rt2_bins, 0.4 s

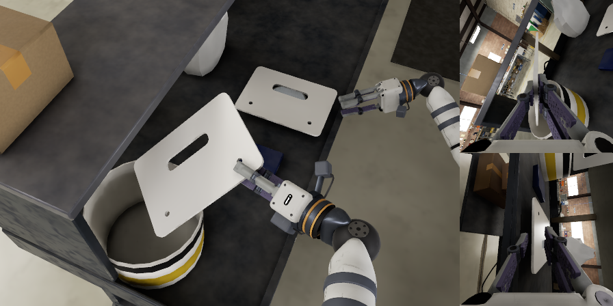R 438 -515 53, 82 50 -27, 31 0 95, 30. L 559 -35 319, 91 -34 -23, -36 -41 -84, 6. Camera 419 351 962, 23 -52 -82, -91 -41 1

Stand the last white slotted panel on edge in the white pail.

0 157 127 119 128 128 128 191 158 160 107 94 159 126 255
